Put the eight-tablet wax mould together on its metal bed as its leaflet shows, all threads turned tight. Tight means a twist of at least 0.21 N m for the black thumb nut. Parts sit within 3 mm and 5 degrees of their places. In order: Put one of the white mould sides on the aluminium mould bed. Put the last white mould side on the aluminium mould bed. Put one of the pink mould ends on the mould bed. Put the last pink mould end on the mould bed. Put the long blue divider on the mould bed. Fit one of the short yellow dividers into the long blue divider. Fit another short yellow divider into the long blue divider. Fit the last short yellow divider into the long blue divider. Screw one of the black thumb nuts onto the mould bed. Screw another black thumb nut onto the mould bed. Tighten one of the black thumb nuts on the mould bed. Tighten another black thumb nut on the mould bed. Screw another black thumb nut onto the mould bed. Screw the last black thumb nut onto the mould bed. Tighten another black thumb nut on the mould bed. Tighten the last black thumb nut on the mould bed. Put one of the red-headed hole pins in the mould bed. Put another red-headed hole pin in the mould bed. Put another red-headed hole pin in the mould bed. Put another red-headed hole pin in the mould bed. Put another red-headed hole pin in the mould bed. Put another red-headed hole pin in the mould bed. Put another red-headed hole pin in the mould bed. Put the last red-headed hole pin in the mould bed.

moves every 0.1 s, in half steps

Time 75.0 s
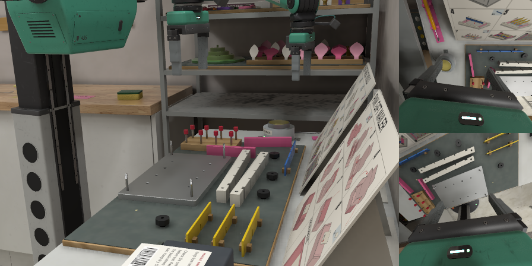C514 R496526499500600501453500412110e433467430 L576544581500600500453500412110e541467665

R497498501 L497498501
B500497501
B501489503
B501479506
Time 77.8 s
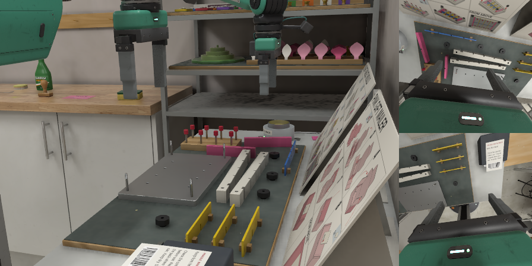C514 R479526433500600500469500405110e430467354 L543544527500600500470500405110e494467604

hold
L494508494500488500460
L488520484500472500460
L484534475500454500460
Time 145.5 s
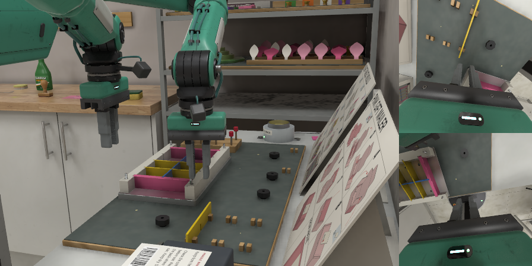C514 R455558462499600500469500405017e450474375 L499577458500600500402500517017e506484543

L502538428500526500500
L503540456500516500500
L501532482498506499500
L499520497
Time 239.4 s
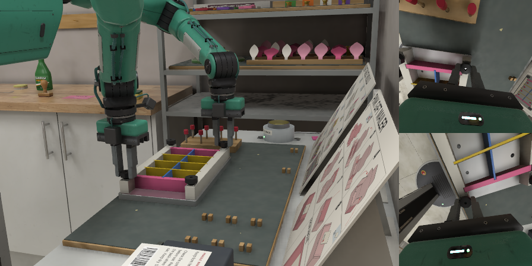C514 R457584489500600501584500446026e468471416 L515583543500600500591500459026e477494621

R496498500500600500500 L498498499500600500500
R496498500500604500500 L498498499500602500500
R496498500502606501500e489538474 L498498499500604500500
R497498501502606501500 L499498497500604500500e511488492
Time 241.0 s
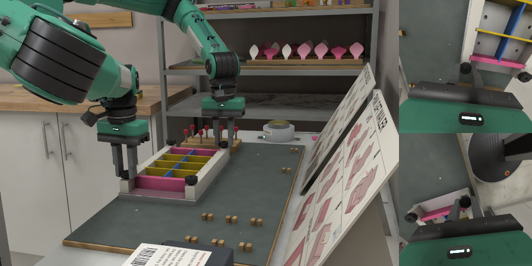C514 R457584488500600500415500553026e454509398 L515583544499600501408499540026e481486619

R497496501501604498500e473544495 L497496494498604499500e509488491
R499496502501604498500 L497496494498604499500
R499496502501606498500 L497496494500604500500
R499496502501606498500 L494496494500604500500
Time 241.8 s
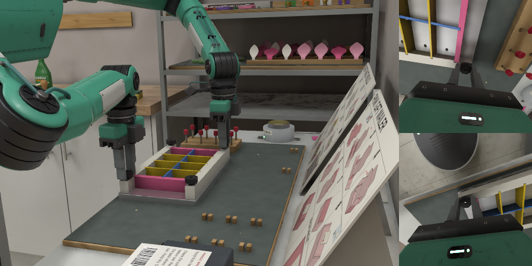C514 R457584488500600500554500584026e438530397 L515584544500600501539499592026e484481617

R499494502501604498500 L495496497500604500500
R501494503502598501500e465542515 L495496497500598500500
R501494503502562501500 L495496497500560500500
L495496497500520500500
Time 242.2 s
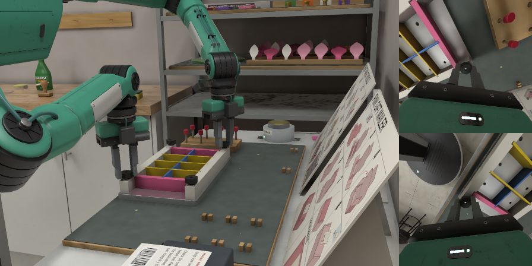C514 R457584488500600500590500543026e431539399 L515584543500600501582499557026e485479616

R501494503501504498500
hold
hold
R501494503501500498511 L495496497500500500511
hold
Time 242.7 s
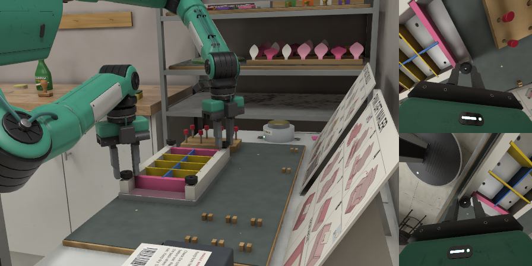C514 R457584488500600500591500542037e431539400 L515583543500600500583500556037e485479616

hold
R496498498
R496498498500492500500 L498498499500492500500
R498500499500456500500 L498498499500456500500
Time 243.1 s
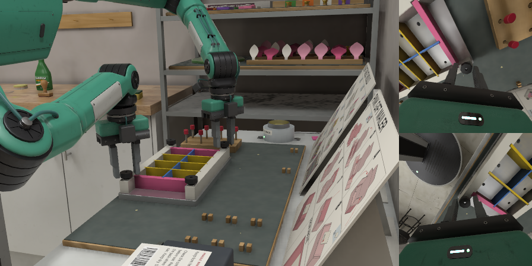C514 R457584489500600500588500548037e431539400 L515583543500600500579500562037e485479616

R498500499500418500500 L497498501500418500500e497508501
R498498499500400500500 L497498501500400500500
R496498498500396500500 L498498499500396500500
R496498498500396500500 L498498499500396500500e501506498
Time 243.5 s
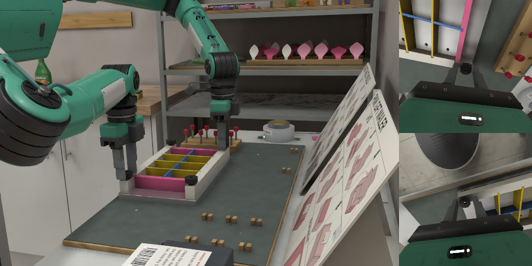C514 R457584489500600500531500595037e439529397 L515584543500600500516500599037e484482617

R496498498500396500500 L498496499500396500500
R498498499500398500500 L497496496500398500500
R497498501501396498500 L496498498500396500500
R496498500501396498500 L497498501501396498500
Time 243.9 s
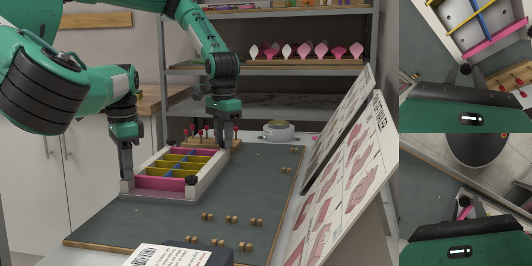C514 R457584489500600501455500589037e447519397 L515583543500600500441500581037e483484618

R496498498500396500500 L498496499501396498500e497508501
R497498496500398500500 L496496498500396500500
R499498497500398500500 L496498498500396500500
R498498499500396500500 L498500499500398500500
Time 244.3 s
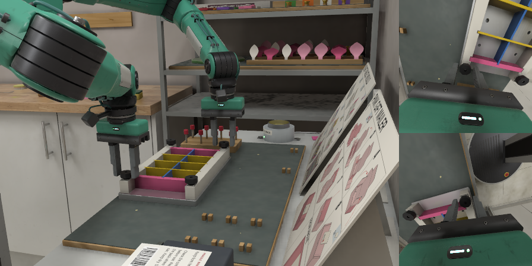C514 R457584488500600501405500531037e454508398 L515583543500600501401500516037e481486619

R496498498500396500500 L498498499500396500500e497510501
R496498498500398500500 L497498501500396500500
R496498498500396500500e526448519 L498496499500396500500
R498498499501396498500 L496498498500396500500
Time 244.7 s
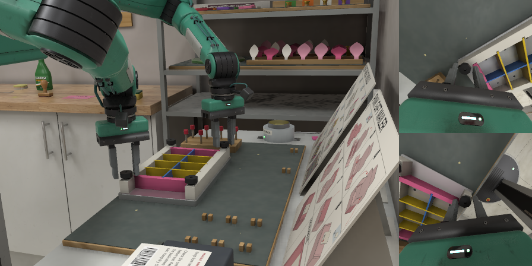C514 R457584488500600500411500455037e460497401 L515583543499600500419500441037e480488620

R498498499501396498500 L498498499501396498500e497508501
R496498498500396500500 L496498498500396500500
R496498498500404500500 L499496497500404500500
R498500499500440500500 L498498499500440500500
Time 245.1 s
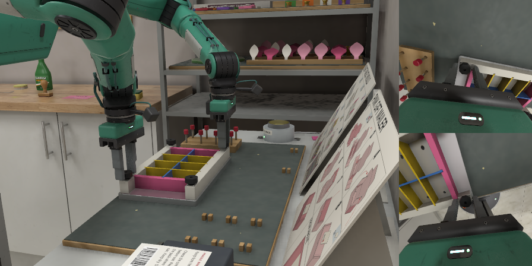C514 R457584489500600501463501407037e464488405 L515583543500600501478500402037e479490620

hold
hold
L496498498500500500500
hold
R498498499500500500463 L497498501500500500463
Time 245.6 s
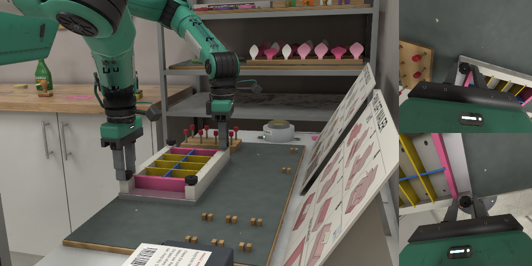C514 R457584489500600501466501406037e464487406 L515583543499600500482500402037e479491620

hold
L497496496
hold
R498498499500506500500 L497496496500508500500e506492497
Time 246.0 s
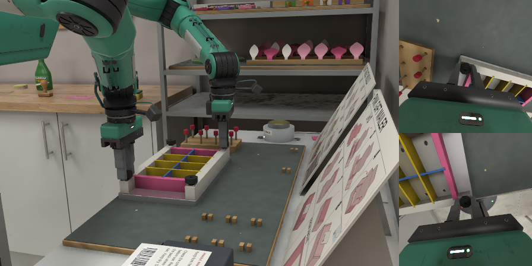C514 R457584489500600501466500406026e464487406 L515583544499600501482500402026e479491620

R498498499500544500500 L497496496500542500500
R498498499500582500500 L497496496500578500500
R498498499500600500500 L497496496500596500500
R498496499500604500500 L497496496500600500500
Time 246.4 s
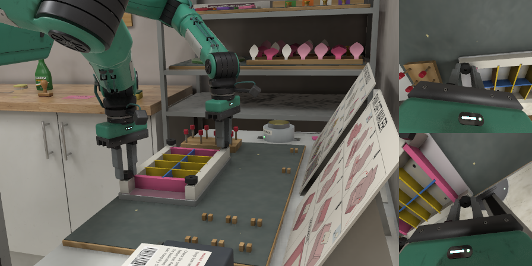C514 R457584489500600501424500435026e461493402 L515583544500600501438500422026e480489620

R498496499500604500500 L497496496500600500500e510486494
R497496501500602500500 L497496496500600500500
R497496501500602500500e481540490 L497496496500600500500
R497496501500604500500 L497496496500600500500
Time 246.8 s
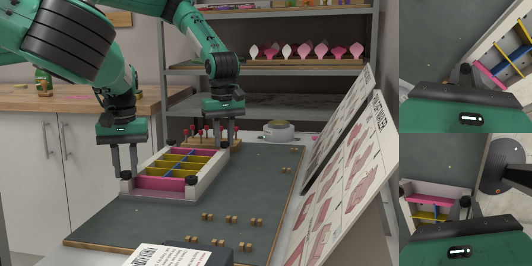C514 R457584488500600500400500507026e457503399 L515583544500600501401500485026e481487619

R497496501502604501500 L497496496500600500500
R497496501502602501500 L497496496500600500500e508490493
R497496501502602501500 L497496496500600500500
R497496501502604501500 L497496496500600500500
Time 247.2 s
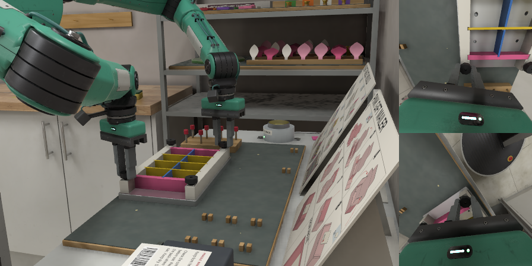C514 R457584488500600500434500575026e451514397 L515583544500600501417500556026e482485618

R497494501502604501500 L497496496500600500500e508490493
R497494501502604501500 L497496496500600500500
R496494503503604499500e469544499 L497496496500600500500
R498494504503596499500 L497496496500594500500
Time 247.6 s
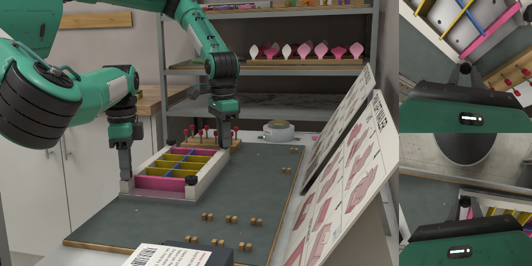C514 R457584488500600499507501600026e443524397 L515584544500600500477500597026e483483618

R498494504503560499500 L497496496500560500500
hold
R498494504503504499500 L497496496500506500500
hold
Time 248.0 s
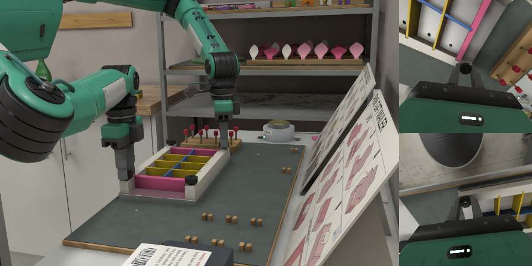C514 R457584488500600499532501595026e441528397 L515584544500600500502500600026e483482618

hold
R498494504503520499500 L497496496500526500500e509490491
R498494504503536499500 L497496496500548500500
R498494504503526499500 L497496496500536500500
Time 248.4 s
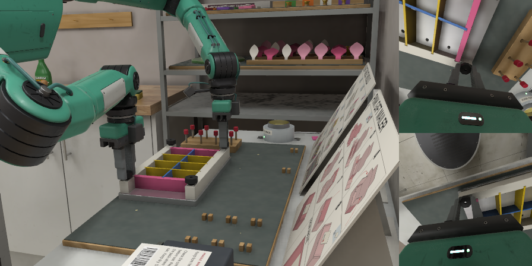C514 R457584488500600499544501590026e439530397 L515584544500600500519500598026e484481617

R498494504503510499500 L497496496500516500500
hold
hold
R498494504503502499514 L497496496500502500514
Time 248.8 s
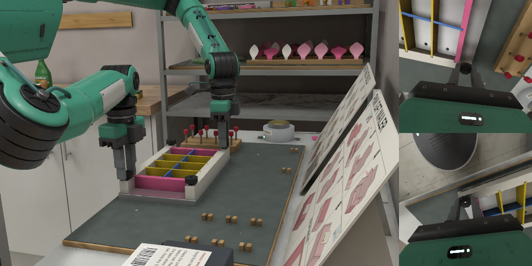C514 R457584488500600500548500588026e439530397 L515584544500600501525499597026e484481617

hold
hold
hold
R496498498 L498496499
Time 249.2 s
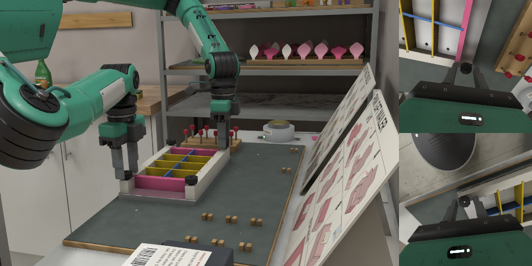C514 R457584489500600501549499587040e439530397 L515583543500600500525500597040e484481617

R496486498 L496486498
R497474496500494500500 L497476501500496500500
R498470492500470500500 L502474517500474500500
R497470485500448500500 L506478531500450500500
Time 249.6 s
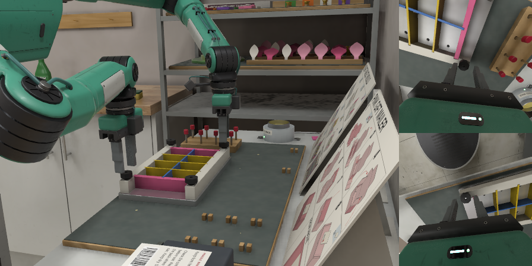C514 R457579487500600501535499594040e440527396 L515579546500600500512500599040e483479619

R496474482500438500500 L507486538501440498500
R497478480498434499500 L507492538501436498500
R497482480500434500500 L507496538500436500500
R497482480500434500500 L507498538500436500487
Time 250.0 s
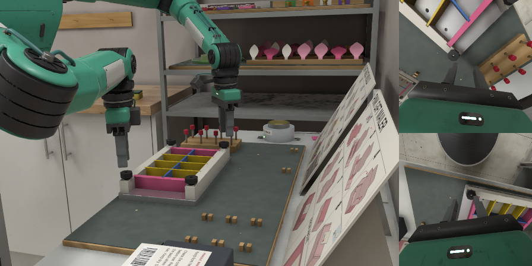C514 R457574483500600501486499599040e445518392 L517578554500600500464499593036e477479625

R497484480500434500500 L509496539500436500500e485494515
R496484482500434500500 L509496539500436500500
R496484482500434500500 L507496538500438500500
R496484482500434500500 L507498538500438500500
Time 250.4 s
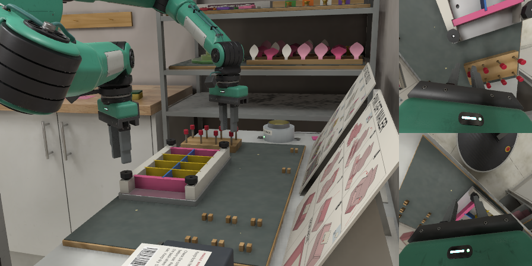C514 R457571480500600501440499580040e448510388 L520578563499600500425499566027e473478629

R497486480500434500500e513454484 L507498538501438498500
R497486480500434500500 L506498535501442498500
R497484480500436500500 L505496525500458500500
R495484479500436500500 L501496514500474500500
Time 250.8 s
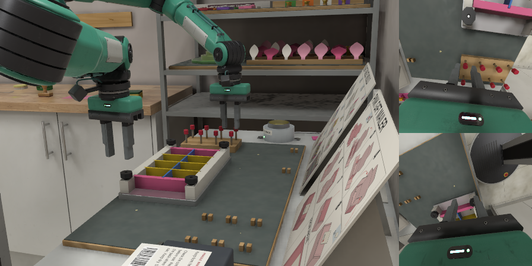C514 R457568476500600501409500542040e450500384 L521578570500600500406500534027e469478632

R497486480500434500500 L499496506500486500500
R497486480500434500500
R496484482500434500500 L498498499
R496484482500434500500
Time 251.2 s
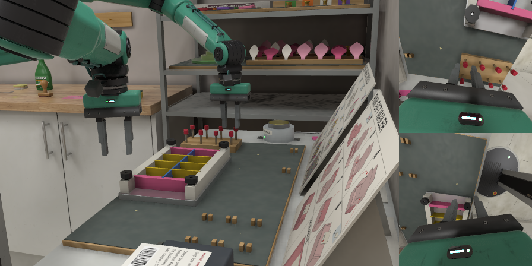C514 R456565472500600501400500492040e451492381 L521578570500600500405500530027e468478632

R496486482500434500500
R497486480501434498500
R497484480501434498500
R497484480500434500500e501458489
